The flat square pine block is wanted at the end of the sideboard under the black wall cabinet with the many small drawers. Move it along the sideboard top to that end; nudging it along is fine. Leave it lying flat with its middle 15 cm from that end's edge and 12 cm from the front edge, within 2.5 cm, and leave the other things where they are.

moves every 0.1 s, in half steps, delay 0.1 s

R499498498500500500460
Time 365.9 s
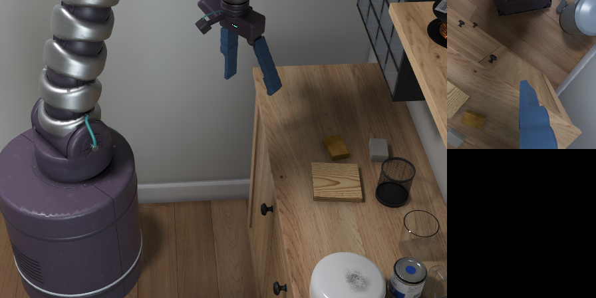C544 R508778602500600500424500565116e479658573

R506502495500498500460
R518510487500494500460
R536522475500490500471
R554534462501486502500
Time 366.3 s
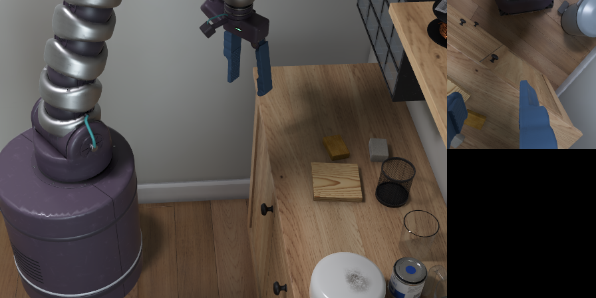C544 R512781600499600500421500562068e483660571

R567544452501482502500
R573552447500480500500
R575554446502480499500
R575554446502482499500
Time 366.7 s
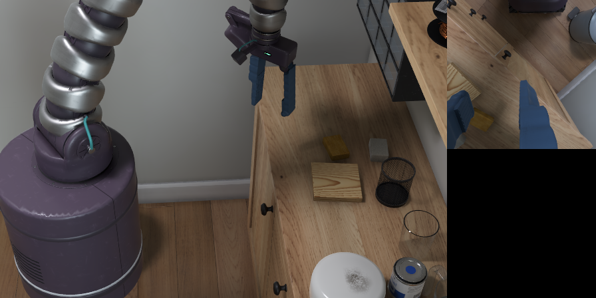C544 R528792589497600500413497550068e500670563

R576556448500482497500
R576556448500480497500
R571558449500480497500
R575558451499480496500
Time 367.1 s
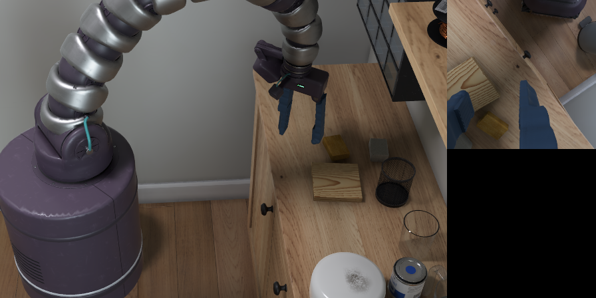C544 R545804578495600502407495537068e515683555

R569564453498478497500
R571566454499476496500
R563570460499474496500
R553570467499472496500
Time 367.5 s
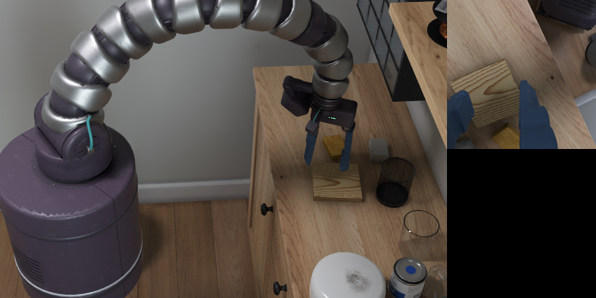C544 R560820568493600501402493520068e526699552

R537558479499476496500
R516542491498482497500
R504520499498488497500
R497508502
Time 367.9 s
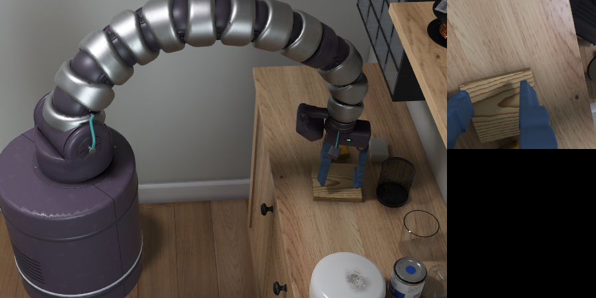C544 R566829565492600500400492506068e531709554

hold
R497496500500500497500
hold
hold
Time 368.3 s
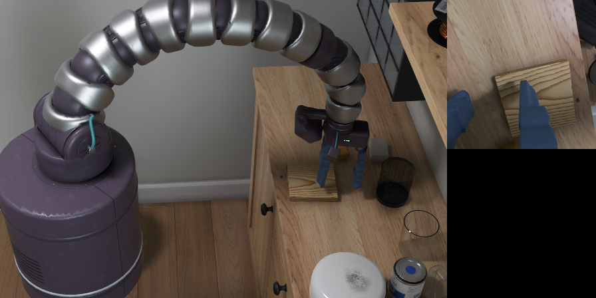C544 R565830565494600500400494505068e530709554

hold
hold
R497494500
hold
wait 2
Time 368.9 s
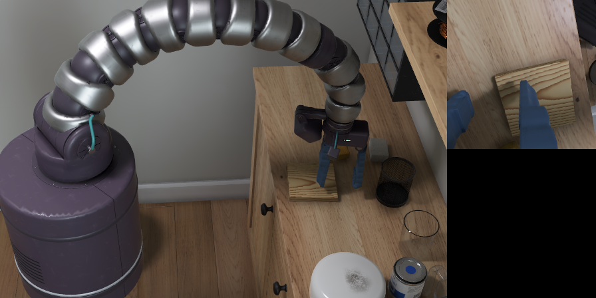C544 R565829565494600500400494506068e530709554

R484496499
R470498500
R453500501500498500500
R440506500501496502500
R449512499
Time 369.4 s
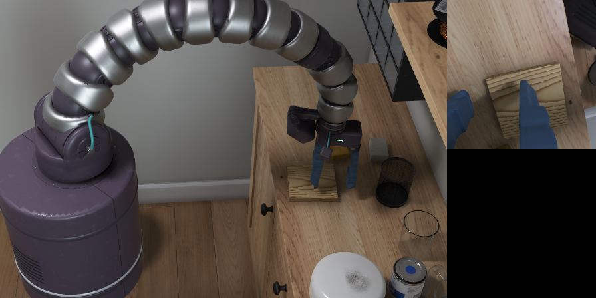C544 R558830565495600499400495504068e527705552

R458522497501496502500
R474524499
R487520500
R494514499
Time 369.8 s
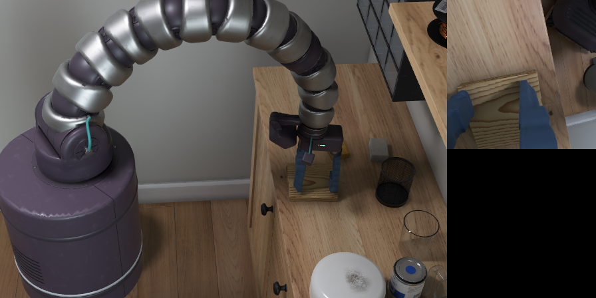C544 R551835565495600500400495502068e527708551

R494510499
R485504504
R475502506
R466502518
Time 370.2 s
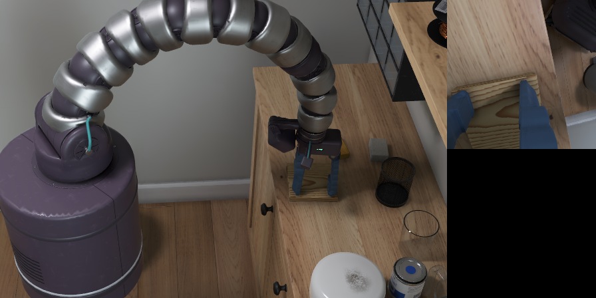C544 R550837565495600500400495502068e526708551

R464502532
R465502549500498503500
R471502562500496503500
R479502571501496502500
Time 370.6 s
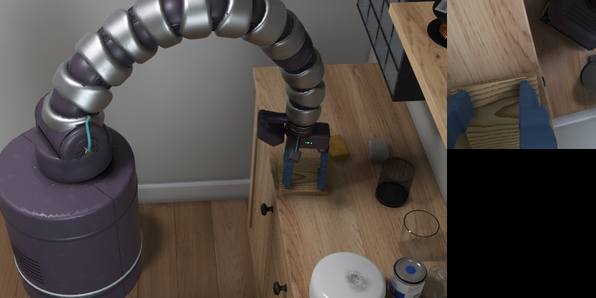C544 R544837573494600499400494502068e524707560

R482502576501494502500
R486502578500492500500
R489502578502494499500
R490502580502496499500
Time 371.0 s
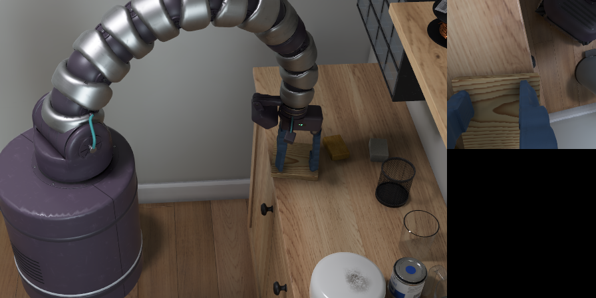C544 R541837589494600499400494497068e521709573

R489502578502496499500
R489502578
R492502579
R496504578
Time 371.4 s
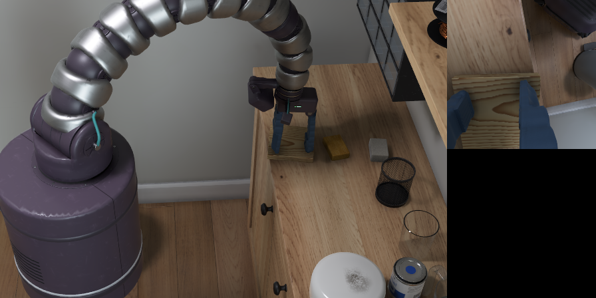C544 R540837606494600499400494495068e517711587

R498504577
R506504578
R511504577
R517504572
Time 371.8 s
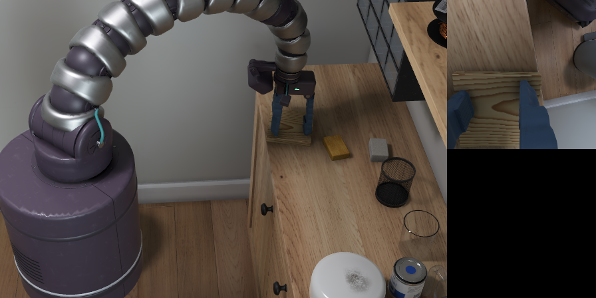C544 R541837622493600499400493495068e514716600

R521504574500500497500
R524504572
R526504568
R526504558
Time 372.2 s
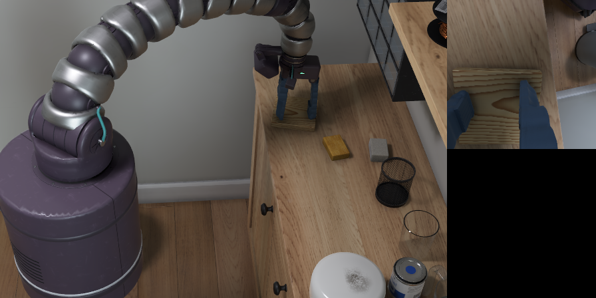C544 R546837638493600499400493496068e513726611

R523504550
R518504537
R510506527
R505504516
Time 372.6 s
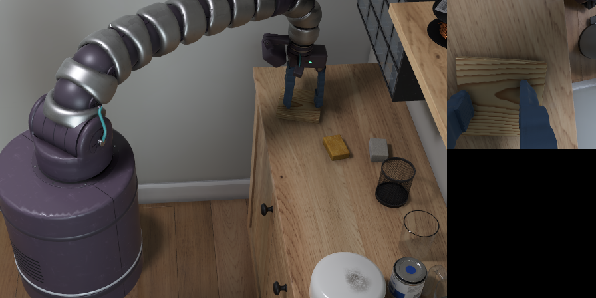C544 R551837648494600499400494495068e514737616

hold
hold
hold
R499504508
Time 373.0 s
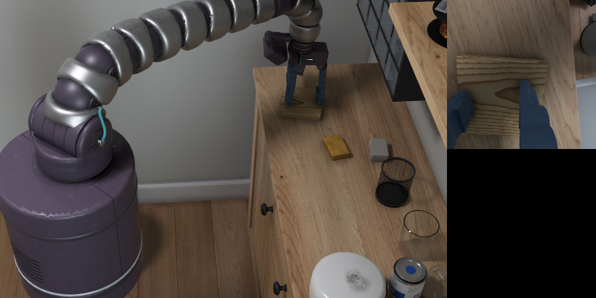C544 R552837649494600500400494495068e513737616

R499504518503500500500
R499504526504500499500
R499504531506500501500
R497504530506498501500e510538497
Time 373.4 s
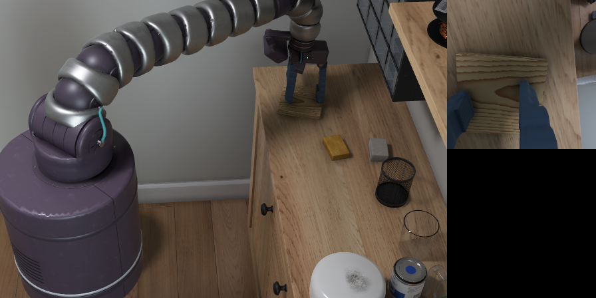C544 R552837653494600501400494495068e514744617

R500504523e508526494
R496504515506500501500e506516495
hold
R497504502
